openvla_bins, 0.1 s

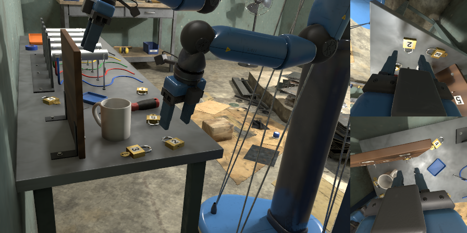R -238 -196 891, -39 89 23, -40 -39 83, 33. L 0 10 828, -22 81 55, -77 20 -60, 58. Camera 408, 7 -92 -39

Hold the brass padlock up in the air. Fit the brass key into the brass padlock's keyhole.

123 131 128 128 128 128 89 127 136 133 128 128 128 157
